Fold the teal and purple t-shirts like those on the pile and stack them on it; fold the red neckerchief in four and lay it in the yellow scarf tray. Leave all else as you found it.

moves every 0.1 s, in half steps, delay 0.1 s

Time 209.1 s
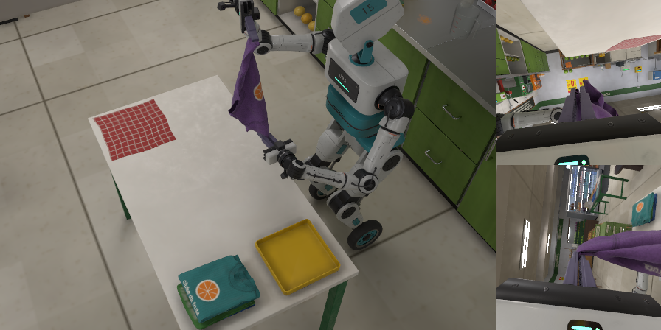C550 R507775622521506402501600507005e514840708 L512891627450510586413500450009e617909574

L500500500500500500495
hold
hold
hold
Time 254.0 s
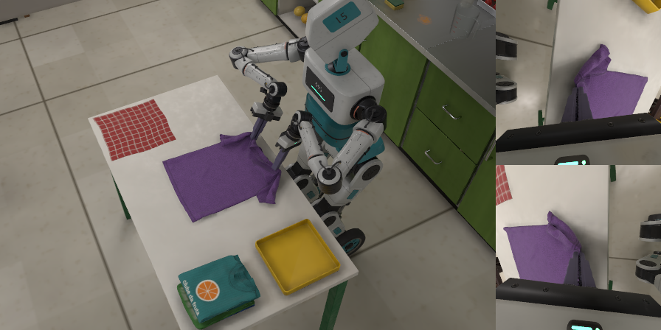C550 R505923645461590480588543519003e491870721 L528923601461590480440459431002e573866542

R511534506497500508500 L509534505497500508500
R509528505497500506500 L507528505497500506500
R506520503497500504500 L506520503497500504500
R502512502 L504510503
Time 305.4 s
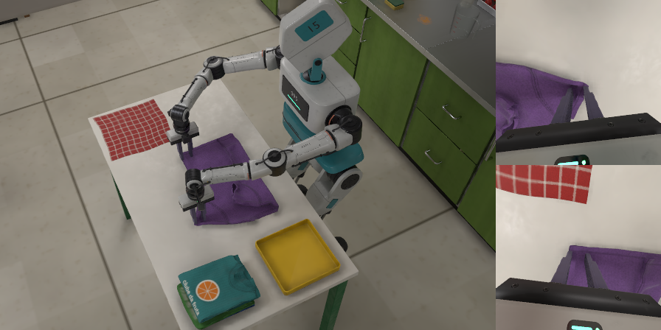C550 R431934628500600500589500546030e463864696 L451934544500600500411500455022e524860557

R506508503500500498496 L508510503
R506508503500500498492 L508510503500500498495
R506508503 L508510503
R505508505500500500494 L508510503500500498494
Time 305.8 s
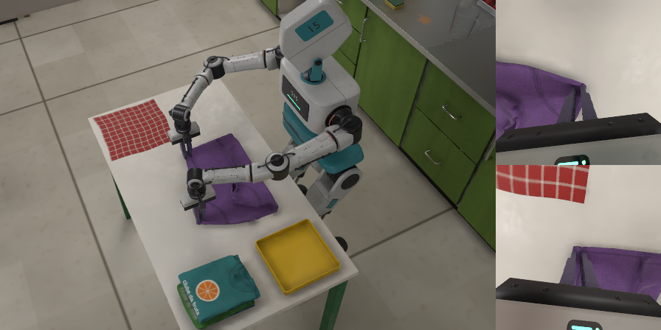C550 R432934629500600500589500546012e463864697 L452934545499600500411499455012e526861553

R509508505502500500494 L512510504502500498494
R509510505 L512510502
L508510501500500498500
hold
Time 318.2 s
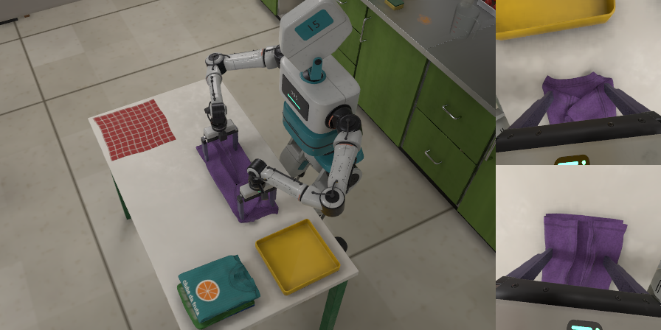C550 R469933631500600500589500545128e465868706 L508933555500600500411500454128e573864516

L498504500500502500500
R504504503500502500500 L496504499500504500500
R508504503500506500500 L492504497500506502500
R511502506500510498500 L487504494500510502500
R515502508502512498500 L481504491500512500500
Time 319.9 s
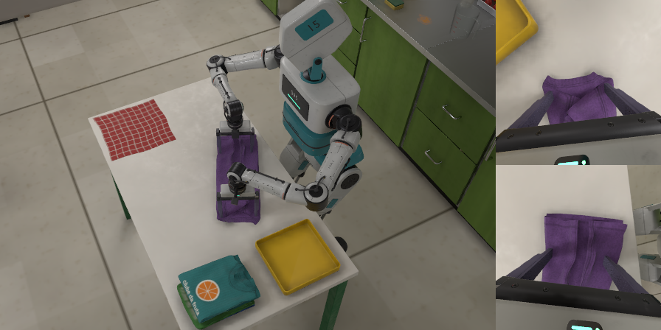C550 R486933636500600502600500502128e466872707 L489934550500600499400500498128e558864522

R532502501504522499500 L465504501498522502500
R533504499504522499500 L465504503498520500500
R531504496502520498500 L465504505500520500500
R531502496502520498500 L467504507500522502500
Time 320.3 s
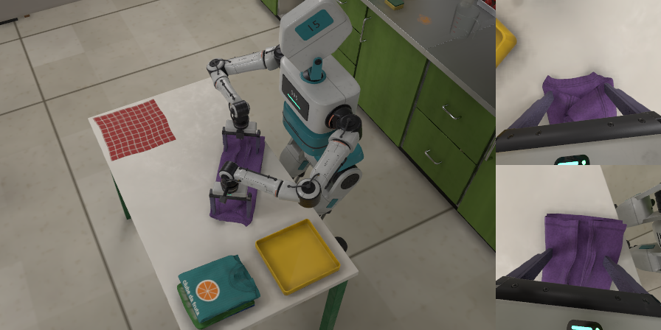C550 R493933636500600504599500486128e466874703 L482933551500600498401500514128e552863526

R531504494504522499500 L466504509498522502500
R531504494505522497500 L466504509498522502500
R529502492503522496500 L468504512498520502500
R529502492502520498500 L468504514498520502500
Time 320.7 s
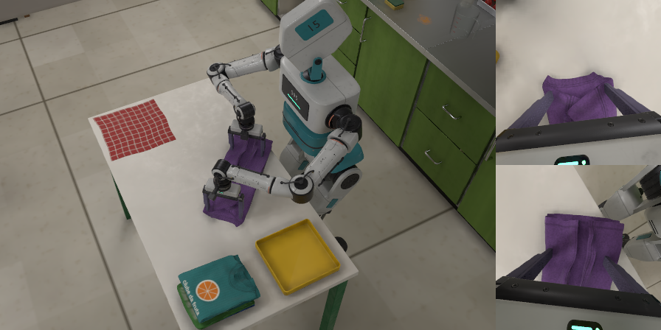C550 R499933635502600506596500471128e467876698 L475933553499600498405500530128e546863530

R530504490504520499500 L468504514498522502500
R528502490505522497500 L468504516500522502500
R528502488505522497500 L469504518500522502500
R526504488505522497500 L469504518498522502500
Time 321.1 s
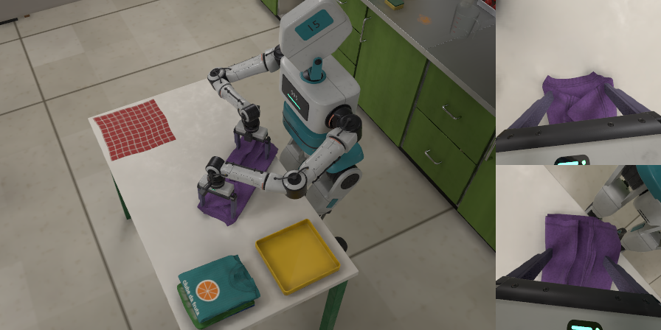C550 R505933633504600508590500456128e468878693 L468933556498600497410500544128e541863535

R526502486503520496500 L469504518498520502500
R526502486503520496500 L471504520498520502500
R527502484505522497500 L473504522498522502500
R525502483505522497500 L473504522500522502500
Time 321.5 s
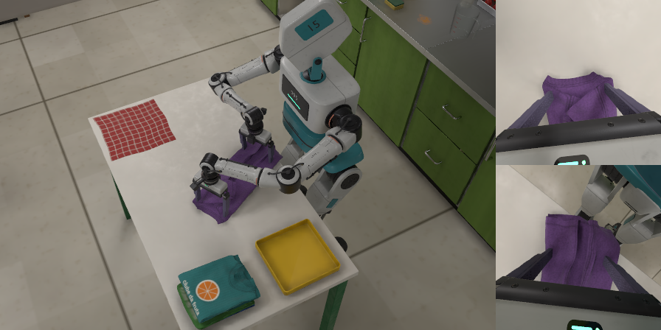C550 R511933630507599510582500443128e469881687 L462933560497600496418500558128e535862540

R523502481503522496500 L474504525500522502500
R523502481503522496500 L474504527498522502500
R523502481503522494500 L474504527498522502500
R523502481503520494500 L476504527498520502500
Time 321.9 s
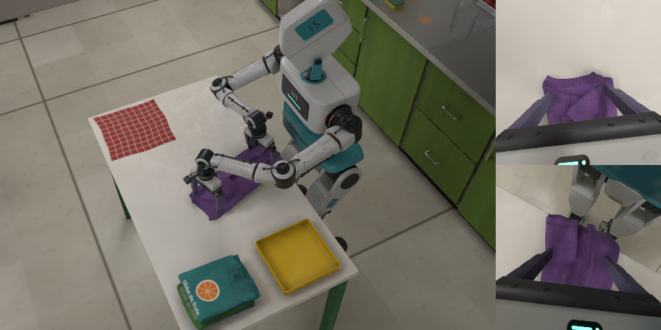C550 R516933626510599511571500430128e471883682 L456933565495600495429500570128e531862546

R521502479505520495500 L478504527497520504500
R519502476505522495500 L480504527499522504500
R517502476503522494500 L482504528500520502500
R515502480501520496500 L482504528500518502500
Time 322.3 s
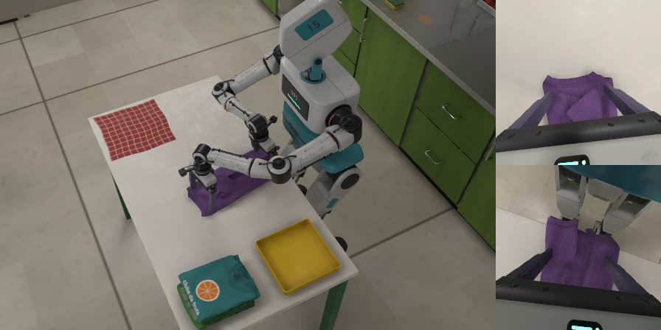C550 R520933622516598513560501420128e473885677 L452933571493600495441500581128e528862551

R515502482501516496500 L484504526498518502500
R512502484503514496500 L489504521498514502500
R508502487503510496500 L492504517500510502500
R505504491501508496500 L494504511500508502500
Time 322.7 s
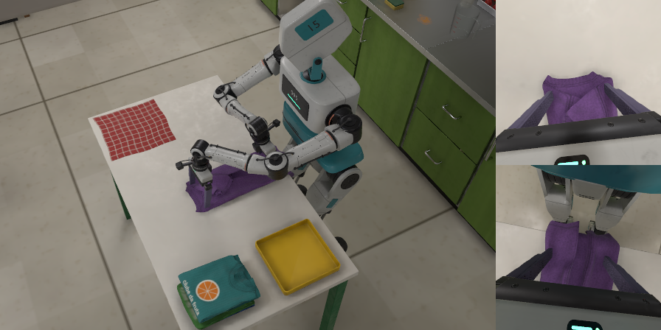C550 R523933618520597512549501413128e475886674 L449933576491599495451500587127e526862555

L497504508500504500500
hold
hold
hold
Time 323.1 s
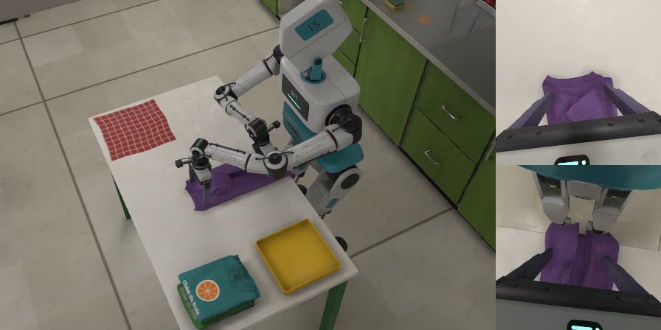C550 R524933617522597512546500411128e475887674 L448933577490599495454500589128e525862556

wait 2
R500496498498498502500e494488497 L500494500
R498486498498498502497e491478495 L500486500500498500497
R496476497498496502500e485464492 L500476500502494498500
R494468499497494504500e481454491 L500468500502494498500
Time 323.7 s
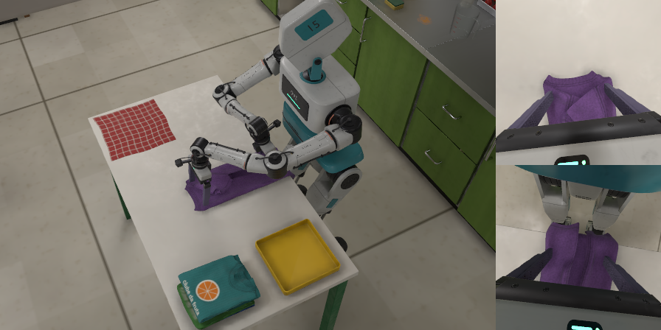C550 R524931617521597511548500412126e474884673 L448931577491599495453500588127e525861556

R492470499497492504500e483456494 L500470498502492498500
R490474499497490504494e487460494 L503476496500488498493
R484480498497484504500e486458496 L503482494500484498500
R478482497495478503492e486454498 L505484495500478498493
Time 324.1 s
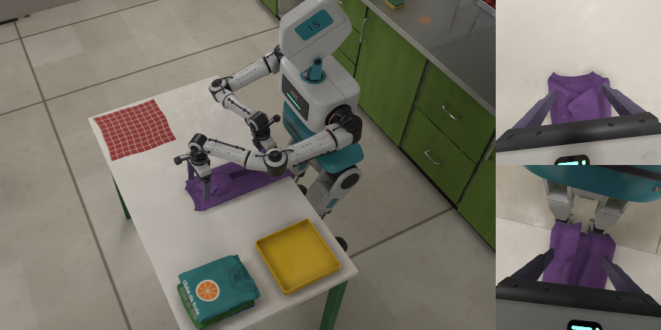C550 R522925617517598510554500416119e470875672 L448925577492600495446500584118e525858556

R470484498495476503500e487460504 L505486491502474498500
R462484499495474503493e486462512 L506488489502474500493
R456486498495474503500e488468514 L508488487500474500500
R452488495495474503493 L508490487500474498493
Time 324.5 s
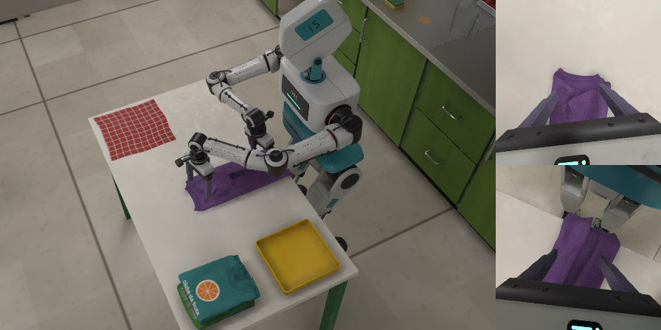C550 R514921616512599510569499428104e467866673 L450922575494600495431499572104e525857555

R448490495495472503500 L508492485502474498500
R444492494495472505493 L510494483502474498493
R444494494495474505500 L510494483500472498500
R442494494495474505493 L508496485500472498493
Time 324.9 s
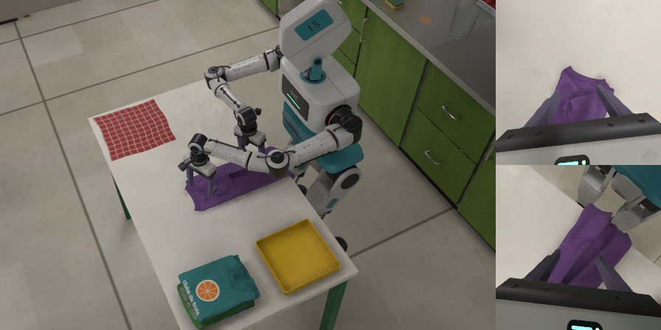C550 R503919615507599508583499444090e465862676 L452920571496600495418499557090e526856553

R443494492495474505500 L508496485500474498500
R447496490493474505494 L510498485502474498494
R449500489494472503500 L508500487504472499500
R451500487494468501495 L508502489506468499495
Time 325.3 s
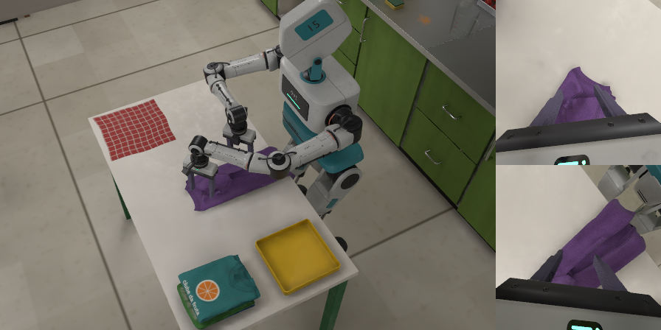C550 R491918614503600505593499462077e464860680 L453920568498600496408500538076e527856551

R453500487492466499500 L508500489508466499500
R455500488492466499495 L508500487508466499495
R455502490492466499500 L506502487508466497500
R453502487490466497494 L506502487510466497494
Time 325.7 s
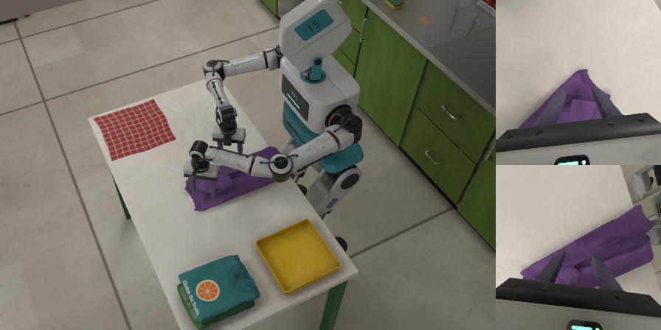C550 R480918611503600500599497487067e464859684 L455920565499600501401499513066e529857549

R453500487490466497500 L506502487510466497500e512502486
R454500485492466499495 L506502489510466497495e512500486
R452502483492466499500 L504502488510466499500
R450502481490466499495 L501504490510464499495
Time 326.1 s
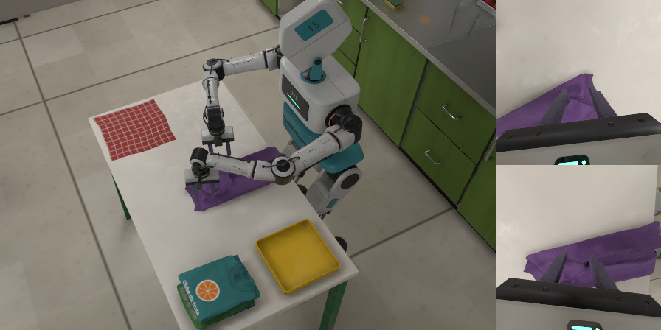C550 R470918608506600495599495514056e463859686 L456920563500600509401501487055e530858546

R450502479490464499500 L501504492508464497500
R449502477492466499496 L501504492508466497496
R445502472492472497500 L501504494510472497500
R442504466491480495500 L498506498510480499500
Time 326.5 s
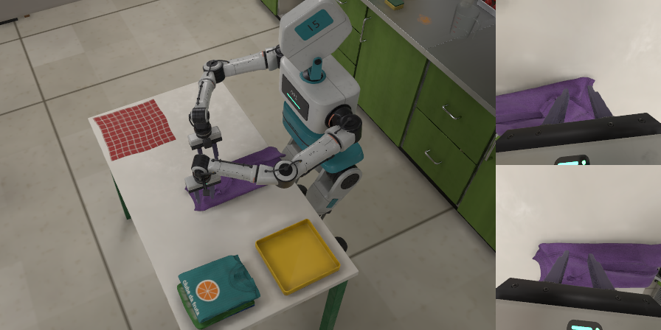C550 R458919603510599491592494539047e464860684 L456921561498599516408504461046e532860544

R439514463489490494500 L496508499510490499500
R439522463489498494497 L498510500510496499497
R450524469491500495500 L498514500508500501500
R465524477495502495500 L498516500506500501500
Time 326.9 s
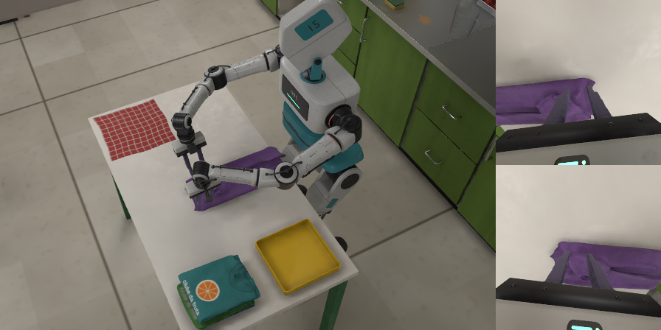C550 R445922596517597484589492545044e466861675 L456923560497597523411508455043e533861543

R480522487496502497500 L500516502
R487520492 L500516502
R493516495 L500516500
R496512497 L500514500
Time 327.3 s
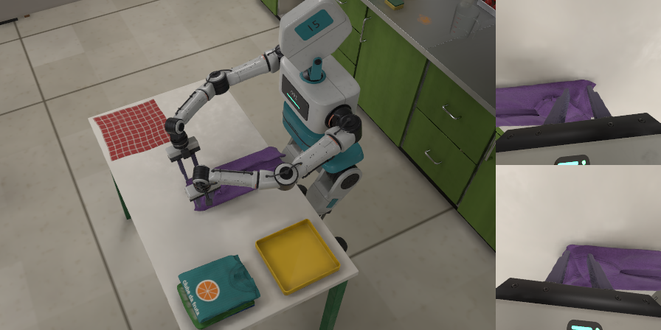C550 R441926593519596482589491545044e468862669 L456926561497597525411509455043e533863544

R498506500 L500508500
hold
R500500500
hold
R500504500 L500502500
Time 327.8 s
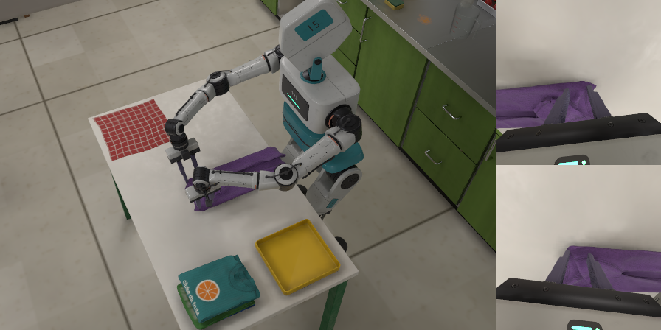C550 R441928593519597482589491545044e468863669 L456928561497597525411509455043e533864544

R502516500 L502516500
R504528503e498506500 L502528500
R502522500 L502520500
R500508500500500502500 L500506500
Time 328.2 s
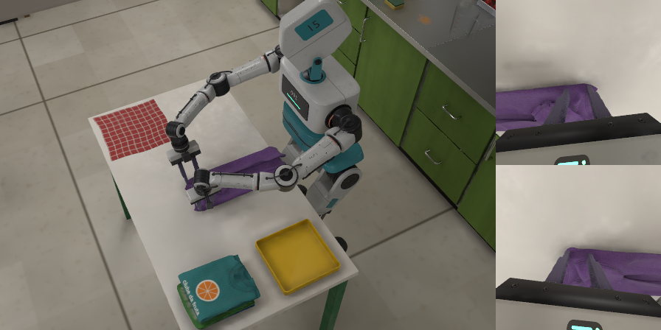C550 R441932593519597482589491545044e468864669 L456932561497597525411509455043e533866544

hold
hold
hold
hold
R498502502 L500504502
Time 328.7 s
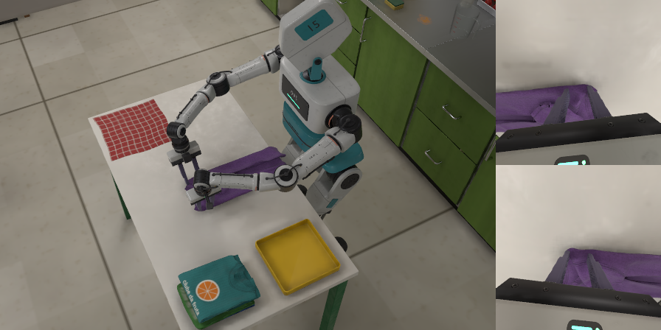C550 R441932593518597482589492545044e468864669 L456932561497597525411509455043e534866544

R498504502502500498500 L500506502
R500504500 L500508502
R502504498500500500500 L500506502
L500506502
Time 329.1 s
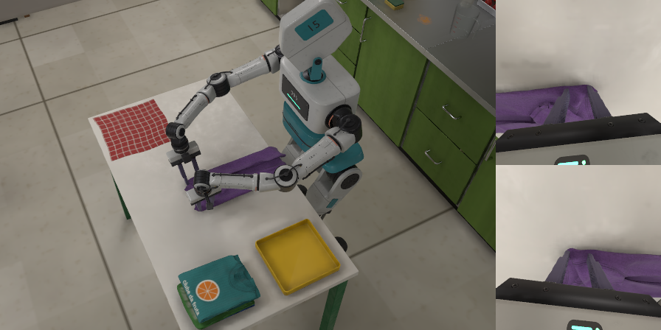C550 R441932593518597483589491545044e469864668 L456933561497597525411509455043e533867544

R500506500 L500508502
hold
R502506498500500498496 L500506500502500498496
hold
R502508500
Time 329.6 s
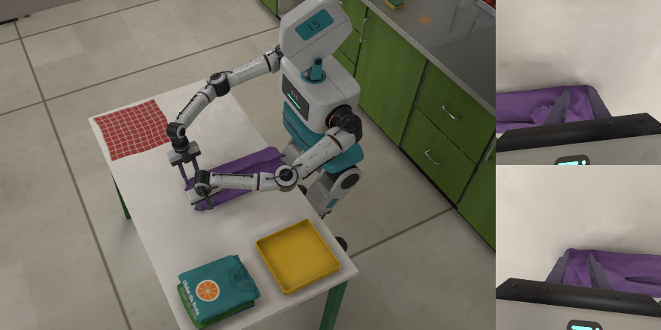C550 R441933593518597482589491545044e469864668 L456933561496597526411509455043e533867545

hold
R502508500500500500497
L502506500500500500497
hold
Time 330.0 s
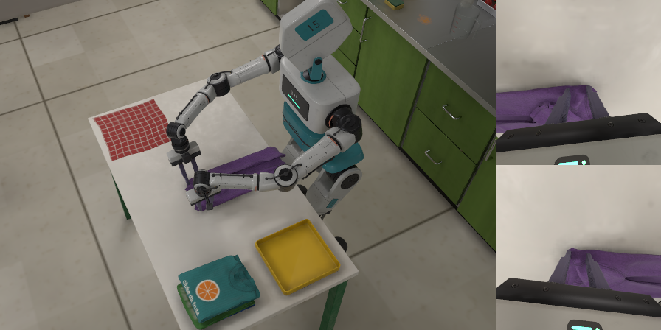C550 R441933593518597482589492545037e468864669 L456933561496597526411509455039e533867545

hold
R502508500502500498497 L500506500500500498497
hold
R502508500500500498495 L502506500500500498495
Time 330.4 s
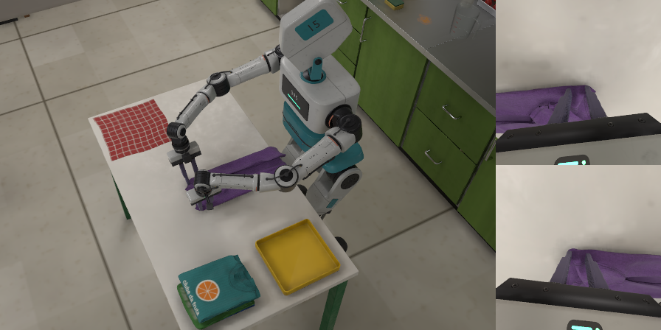C550 R441933593518597482589492545034e468864669 L456933561496597526411508455034e534867544

hold
R502508500500498498495 L502506500500500498495
hold
hold
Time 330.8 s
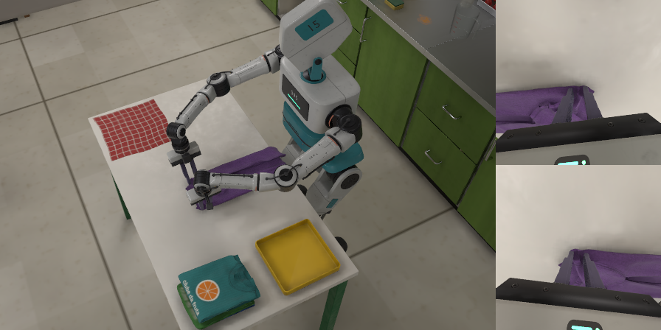C550 R441933593518597482589492545024e469864669 L456933561496597526411508455024e533867545

hold
R502508500502500498495 L502508500500500498495
R502510500
R502508500500500500495 L500506500500500500495
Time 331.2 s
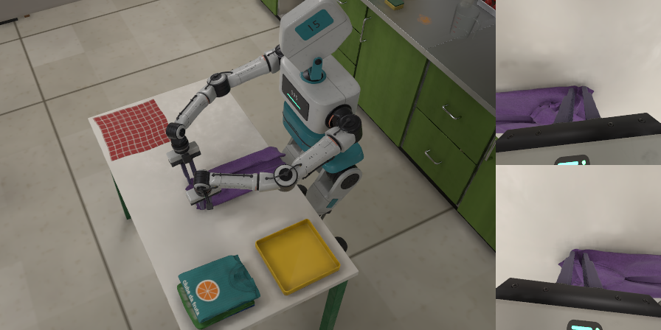C550 R441933593518597483589491545019e469864668 L456933561496597526411509455019e533867545

hold
R504510501500500498497 L500506498500500498497
hold
R502508500502500498494 L500508498500498500494
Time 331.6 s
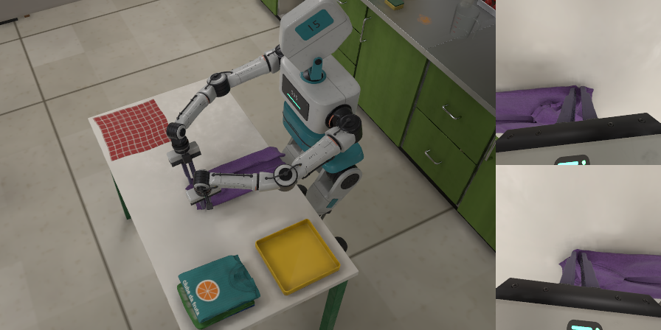C550 R441933593518597482589492545012e469864668 L456933562497597526411509455013e533867545

R502508500502500498494 L502508498500500500494
R502508500
L500506498
hold
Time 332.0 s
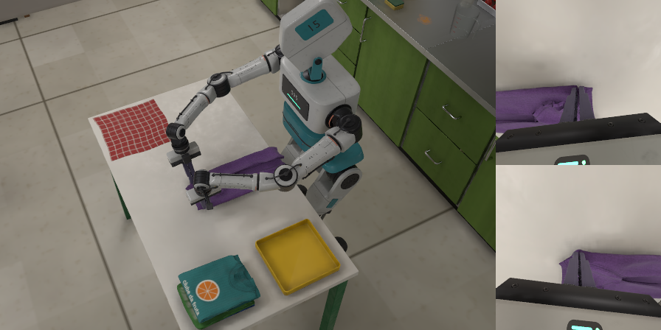C550 R441933593518597483589491545003e469864668 L456933562497597526411509455006e533867545

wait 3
L500508498
hold
hold
R502510500 L502508498500498500490
hold
R502508500 L501506496
